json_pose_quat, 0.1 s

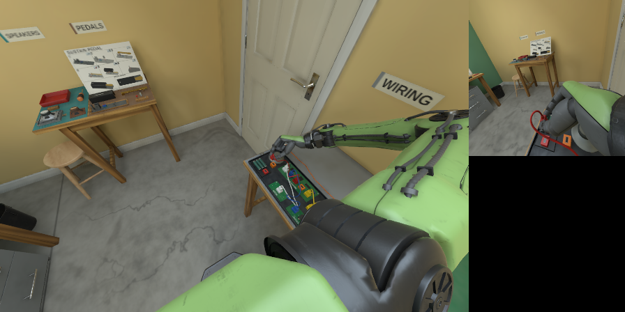R 407 -393 124, -4 71 -71, 100 6 0, 3, tips 15 35 124, 16 60 126, 6 45 62, -10 44 56. Base. Head -29 52. Camera 116 -37 657, 55 -30 -78, -48 -88 0
{"arm": {"position": [0.407, -0.393, 0.124], "rotation": [0.279, -0.635, -0.671, -0.263], "gripper": 0.003, "thumb": [0.015, 0.035, 0.124], "index": [0.016, 0.060, 0.126], "middle": [0.006, 0.045, 0.062], "ring": [-0.010, 0.044, 0.056]}, "base": [0.000, 0.000, 0.000], "head": [-0.500, 0.899]}

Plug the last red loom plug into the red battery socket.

{"arm": {"position": [0.407, -0.376, 0.126], "rotation": [0.299, -0.641, -0.646, -0.288], "gripper": 0.000, "thumb": [0.016, 0.048, 0.120], "index": [0.017, 0.046, 0.121]}}
